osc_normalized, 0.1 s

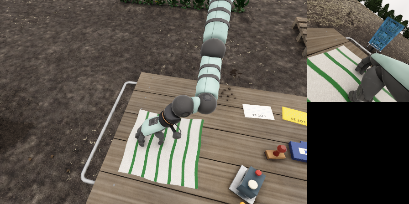R 666 -183 895, 11 2 -99, 21 -98 0, 56, tips 14 11 124, 24 82 126, 5 81 124, -14 82 122, -36 83 110. Camera 1002 -67 1606, -60 -17 -78, -24 97 -3

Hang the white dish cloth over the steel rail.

[0.002, -0.067, 0.011, 0.000, 0.000, 0.000, -0.16, 0.000, 0.000, 0.000, 0.000, 0.000, 0.000, 0.000, 0.000, 0.000, 0.000, 0.000, 0.000, 0.000, 0.000, 0.000]
